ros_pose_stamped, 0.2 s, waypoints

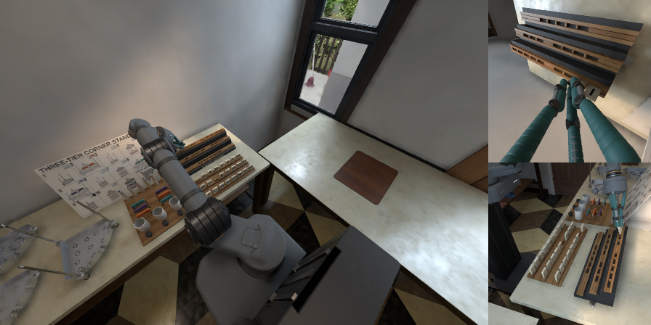R 785 -64 150, 25 -52 -82, -73 45 -51, 10. Base. Camera -1 118 829, 49 -42 -76, -65 -76 0
pose: {position: {x: 0.7847, y: -0.0638, z: 0.1498}, orientation: {x: 0.427, y: -0.852, z: 0.303, w: 0.008}}
gripper: {position: 0.0105}
base: {forward: 0.0000, left: 0.0000, turn_left: 0.000}

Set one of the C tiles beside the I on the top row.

pose: {position: {x: 0.7891, y: -0.0619, z: 0.1498}, orientation: {x: 0.427, y: -0.850, z: 0.309, w: 0.010}}
gripper: {position: 0.0082}
base: {forward: 0.0001, left: 0.0001, turn_left: 0.000}
